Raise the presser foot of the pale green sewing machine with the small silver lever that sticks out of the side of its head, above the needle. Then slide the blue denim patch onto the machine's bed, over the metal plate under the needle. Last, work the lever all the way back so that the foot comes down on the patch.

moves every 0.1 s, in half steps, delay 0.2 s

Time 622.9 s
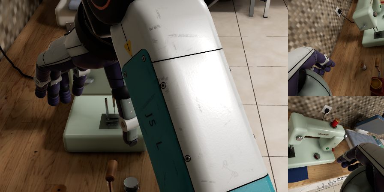C535 R541573446500600500435500576093t515490622i521603619m504605623r487605619l472601598e627543469 L484575353500600500565500424093t515510622i521397619m504395623r487394619l472399598e527583282

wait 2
Li501500500r500508502l500502501
Li502500500m501500500r500536501l501519507
Li502500500m502500500r501558485l504543503
Lr503559464l509560482
Lr504537462l509547467
Lr503515473
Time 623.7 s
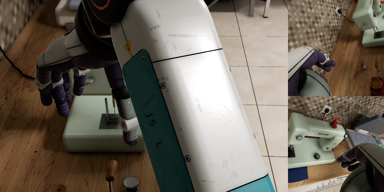C535 R541573446500600500435500576093t515490622i521603619m504605623r487605619l472601598e627543469 L484575353500600500565500424093t515510622i523397619m505395623r487431620l473420605e527583282

Ll502505488
Lr500501495l502501498
Ll501501498
Lr500501498
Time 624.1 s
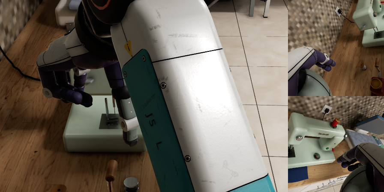C535 R541573446500600500435500576093t515490622i521603619m504605623r487605619l472601598e627543469 L484575353500600500565500424093t515510622i523397619m506395623r491468580l481467574e527583282

Re500500500 Ll501501498e495508507
Lr500500499l501500498
L500498500e496510509
R502498499 L502500499e494512510
Le495510507
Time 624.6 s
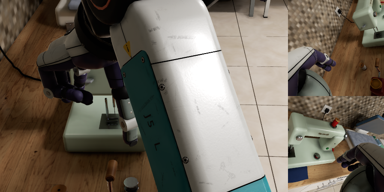C535 R541573446500600500435500576093t515490622i521603619m504605623r487605619l472601598e627543469 L484575353500600500565500424093t515510622i523397619m506395623r491469578l481468572e527584283

hold
Re500502500 Le493510508
hold
Le492512511
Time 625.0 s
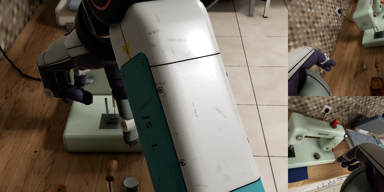C535 R541573446500600500435500576093t515490622i521603619m504605623r487605619l472601598e627543469 L484575353500600500565500424093t515510622i523397619m506395623r491468578l481468570e526586285

Le489514517
hold
Le491512514
Le489516517
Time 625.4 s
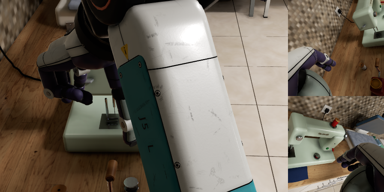C535 R541573446500600500435500576093t515490622i521603619m504605623r487605619l472601598e627543469 L484575353500600500565500424093t515510622i523397619m506395623r491468578l481468570e523589288

Le488516520
Le490516519
hold
hold
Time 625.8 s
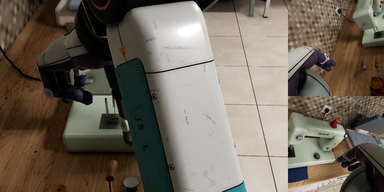C535 R541573446500600500435500576093t515490622i521603619m504605623r487605619l472601598e627543469 L484575353500600500565500424093t515510622i523397619m506395623r491468578l481468570e521592292

hold
hold
R510494506 Lt500498500
R520488516 Lt500491502i500504502m500505501r500501498l501500499
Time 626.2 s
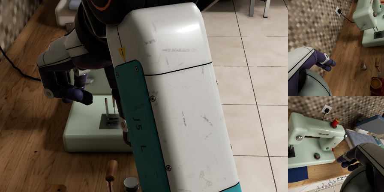C535 R541573446500600500435500576093t515490622i521603619m504605623r487605619l472601598e627543469 L484575353500600500565500424093t515510622i523397619m506395623r491468578l481468570e521593292

R537480530 Lt500499500i500501500m500501500r500500499l501500500
R551472541 Lt500498500i500503501m500504500
R558468546 Lt500499499i500504501m500503499r500500501
R559466548 Lt500496499m500505499
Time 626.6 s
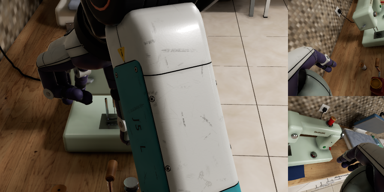C535 R547570451500600500435500576093t515490622i521603619m504605623r487605619l472601598e632542472 L484575353500600500565500424093t515506623i523399620m506397623r491469577l482468570e521592292

R558468549 Lm500505500
R553470544 Lt500495500i500502501m500506500
R540478533 Lt500495500i500505501r500500499
R525486521 Lt500495501i500507502
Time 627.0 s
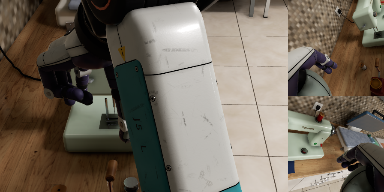C535 R561562462499600500435500576093t515490622i521603619m504605623r487605619l472601598e648542478 L484575353500600500565500424083t515502622i523403621m506404623r491469579l482468570e521592292

R512492510 Lt500499500i500498499
Lt500499500i500499500
Li501500500
hold
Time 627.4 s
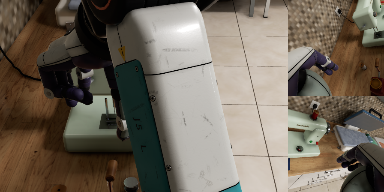C535 R564560465500600500435500576093t515490622i521603619m504605623r487605619l472601598e651542478 L484575353500600500565500424076t515497622i524406622m506407623r491469578l482468570e521592292

Li500502500
L498502501
L496508505499496498500
L493518508498492496500e496512509
L490530515496490497500e494522514
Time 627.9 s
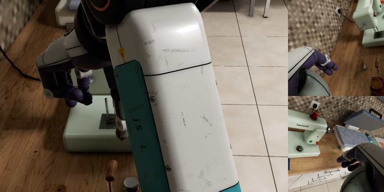C535 R564560465500600500435500576093t515490622i521603619m504605623r487605619l472601598e651542478 L484576354501600500566499425075t515497622i524408622m506407623r491469578l482468570e521593292

L484540522495488496500e493522517
L483546527494484497500e492522520
L481554533492482498500e491528525
L483560541492480498500e490534532
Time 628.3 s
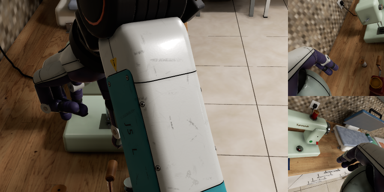C535 R564560465500600500435500576093t515490622i521603619m504605623r487605619l472601598e651542478 L481583357504600497571495430075t515497622i524408622m506407623r491469578l482468570e520596295

L485564549493480499500e490536537
R500500500 L488566558492480502500e489534542
L493566567491480505500e487532548
L498562573491482509500e489532551
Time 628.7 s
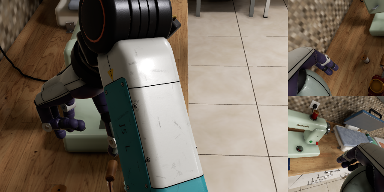C535 R564560465500600500435500576093t515490622i521603619m504605623r487605619l472601598e651542478 L477596367506599491581490442075t515497622i524408622m506407623r491469578l482468570e518602302

L506556579493484513500
L513550584495486516500
L518542590497488520500e491522564
L525534593499490523500e491516564
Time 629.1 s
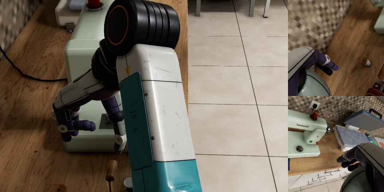C535 R564560465500600500435500576093t515490622i521603619m504605623r487605619l472601598e651542478 L478611385499599485589494455075t515497622i524408622m506407623r491469578l482468570e514610317

L531524592502494526500e493512563
L536516589505496527500e494510562
L540508588508498528500e496504561
L542504582508500528500e497502558
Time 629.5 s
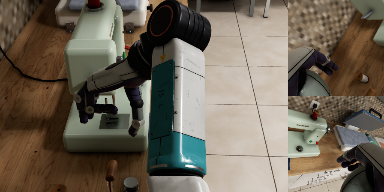C535 R564560465500600500435500576093t515490622i521603619m504605623r487605619l472601598e651543478 L483617406481597485591511461075t515497622i524408622m506407623r491469578l482468570e513613331

L544498574510502527500e498498556
L545494567510504524500e499496548
L543490559512506523500e500494543
L540490549510506519500e501496536
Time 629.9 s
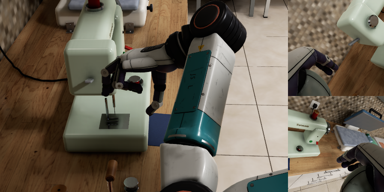C535 R564560465500600500435500576093t515490622i521603619m504605623r487605619l472601598e651543478 L492616423462592491586532461075t515497622i524408622m506407623r491469578l482468570e512613344

L535490540508506516500e501494531
L528492531509506513500e501492522
L520494521507504510500
L512496510
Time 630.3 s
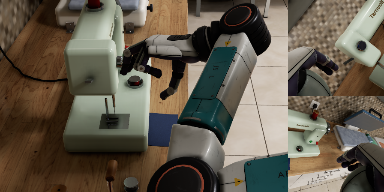C535 R564560465500600500435500576093t515490622i521603619m504605623r487605619l472601598e651543478 L499614433450587500580546460075t515497622i524408622m506407623r491469578l482468570e512611351

L505498504
hold
hold
hold
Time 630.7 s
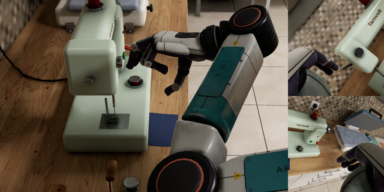C535 R564560465500600500435500576093t515490622i521603619m504605623r487605619l472601598e651543478 L500614434448586501578548461075t515497622i524408622m506407623r491469578l482468570e512611352

L491502500t500502500i500498500m500499500
L476506502t500505500i500495499m500496500
L454514507t500508500i500493498m500492500
L435518510t500510500i500491497m500490500
L424520511t500508500i500493498m500492500
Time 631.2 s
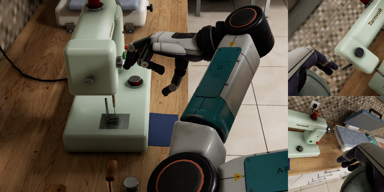C535 R564560465500600500435500576093t515490622i521603619m504605623r487605619l472601598e651543478 L498615435448586501579548461078t515499622i524406622m506406623r491469578l482468570e512611351

L427520512e495494482
L439526510e497496486
L455530506
L477532503
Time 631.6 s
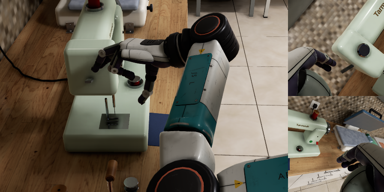C535 R564560465500600500435500576093t515490622i521603619m504605623r487605619l472601598e651543478 L481620437449586501579548461093t515510622i524396619m506395623r491469578l482468570e512611347

L492534502
L498532501
L500528500
L501524497
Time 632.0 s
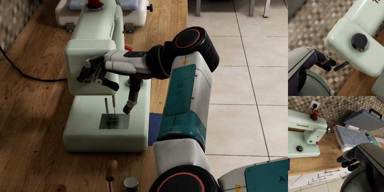C535 R564560465500600500435500576093t515490622i521603619m504605623r487605619l472601598e651543478 L476627438449586501579548461093t515510622i524396619m506395623r491469578l482468570e513613346

L502516499
L508502498
L519490497
L530478493
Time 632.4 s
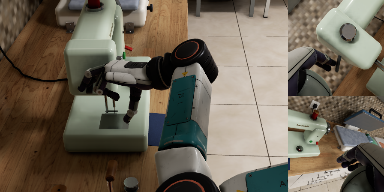C535 R564560465500600500435500576093t515490622i521603619m504605623r487605619l472601598e651543478 L476631438448586501579548461093t515510622i524396619m506395623r491469578l482468570e513615345

L538472491
L534476491
L522484495
L511492499500500500500
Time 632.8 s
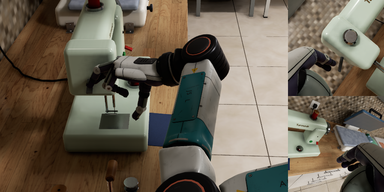C535 R564560465500600500435500576093t515490622i521603619m504605623r487605619l472601598e651543478 L483627437448586502578548461093t515510622i524396619m506395623r491469578l482468570e513615346

L504496500
hold
hold
L514498497501502502500
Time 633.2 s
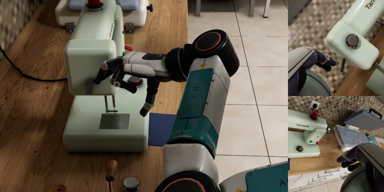C535 R564560465500600500435500576093t515490622i521603619m504605623r487605619l472601598e651543478 L485626436448586502578548461093t515510622i524396619m506395623r491469578l482468570e513615346

L531498495501504502500t500499500i500501501m500501500e499498494
L557498492499508503500t500495501i500502501m500503501r500500499e501500497
L575498496499508503500t500499500i500501500m500502500e505510509
L574512515500500500500t500498500e514524540
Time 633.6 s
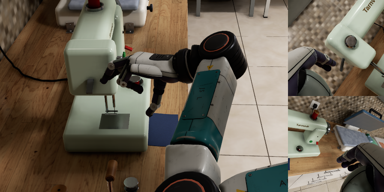C535 R564560465500600500435500576093t515490622i521603619m504605623r487605619l472601598e651542478 L492625435447585504576549458093t515508622i524397619m506396623r491469578l482468570e513615345

L562524540498492496500t500489501i500505501m500506500r500501498l501500499e522526572
L549538562496482493500t500500499i500501501m500501500r499500500l500500501e535526599
L539544577496474488500t500500499i500502501m500502500r500500501e546524612
L528550582498472488500r500500501
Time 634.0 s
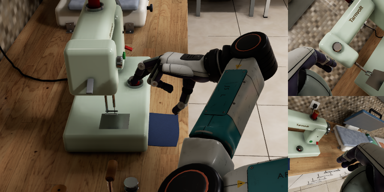C535 R564560465500600500435500576093t515490622i521603619m504605623r487605619l472601598e651543478 L505629441448586502578548460087t515502623i523400620m506400623r491469577l482468570e516618353

L518552581496472488500t500495500m500503500r500500499l501500500
L509556577496472488500t500499500i500501500m500501500r500500499
L504554571496474488500t500501500
L500542552498480492500
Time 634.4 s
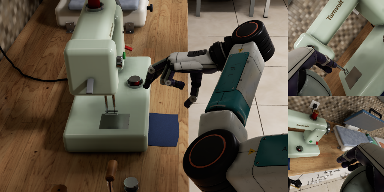C535 R564560465500600500435500576093t515490622i521603619m504605623r487605619l472601598e651542478 L510641458457590489589539477086t515502622i523401621m506402623r491469578l482468570e527623377

L499524532500488496500
L499510514501494497500
hold
hold
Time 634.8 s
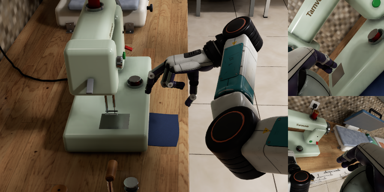C535 R564560465500600500435500576093t515490622i521603619m504605623r487605619l472601598e651542478 L511649468465592481594534489087t515504622i523401620m506402623r491469578l482468570e539622393

hold
hold
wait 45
L496504500500502504500
L489508501501502511500
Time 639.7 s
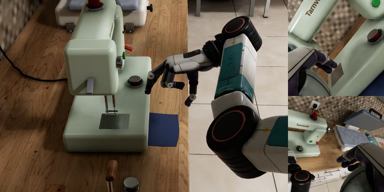C535 R564560465500600500435500576093t515490622i521603619m504605623r487605619l472601598e651542478 L511649468465592482594534489087t515504622i523401620m506402623r491469578l482468570e539622393

L479516502501504520500
L471522504502506529500
L466526504502508533500
L465526507502508533500
